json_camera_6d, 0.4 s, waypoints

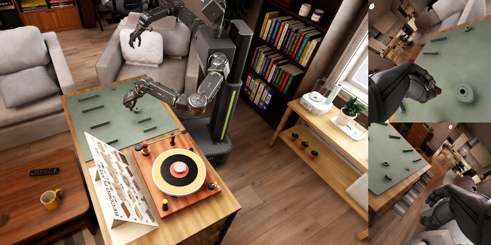R -339 -542 1706, -6 68 73, -85 35 -40, 31, tips 13 18 105, 20 61 105, 6 61 106, -8 34 56, -18 32 50. L -310 -96 1406, -7 69 72, 100 6 4, 9, tips 13 -28 104, 20 -49 105, 5 -49 105, -8 -35 47, -18 -34 43. Base. Camera 1067, 6 -69 -73
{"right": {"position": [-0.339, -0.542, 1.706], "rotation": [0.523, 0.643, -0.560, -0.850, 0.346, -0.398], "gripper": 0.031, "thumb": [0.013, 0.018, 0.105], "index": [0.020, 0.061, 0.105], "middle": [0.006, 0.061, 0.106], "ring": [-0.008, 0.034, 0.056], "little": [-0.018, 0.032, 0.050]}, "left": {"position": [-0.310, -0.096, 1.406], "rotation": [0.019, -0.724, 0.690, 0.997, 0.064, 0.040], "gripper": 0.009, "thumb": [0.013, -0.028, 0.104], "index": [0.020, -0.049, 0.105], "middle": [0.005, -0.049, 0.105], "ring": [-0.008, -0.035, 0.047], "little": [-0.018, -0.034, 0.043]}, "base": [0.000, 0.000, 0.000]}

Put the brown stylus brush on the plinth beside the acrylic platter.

{"right": {"position": [-0.339, -0.542, 1.706], "rotation": [0.523, 0.643, -0.559, -0.850, 0.346, -0.397], "gripper": 0.031, "thumb": [0.013, 0.018, 0.105], "index": [0.020, 0.061, 0.105], "middle": [0.006, 0.061, 0.106], "ring": [-0.008, 0.034, 0.056], "little": [-0.018, 0.033, 0.049]}, "left": {"position": [-0.215, -0.058, 1.341], "rotation": [0.022, -0.727, 0.687, 0.998, 0.059, 0.030], "gripper": 0.000, "thumb": [0.015, -0.038, 0.100], "index": [0.019, -0.042, 0.103], "middle": [0.005, -0.045, 0.103], "ring": [-0.009, -0.036, 0.047], "little": [-0.018, -0.035, 0.043]}, "base": [0.000, 0.000, 0.001]}
